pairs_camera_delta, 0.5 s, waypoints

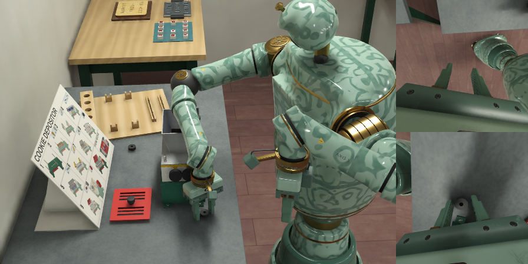R 18 243 1632, 4 83 55, -85 31 -42, 41. L 196 167 1174, 3 83 55, 25 -54 80, 42. Base. Camera 1125, -2 -83 -56

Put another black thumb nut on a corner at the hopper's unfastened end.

R: position x=+0 y=-19 z=-12 rotation rx=+0.2 ry=+0.2 rz=-0.3 grip=-25 | L: position x=-1 y=+0 z=+0 | base forward=+0 left=+0 turn_left=+0.0
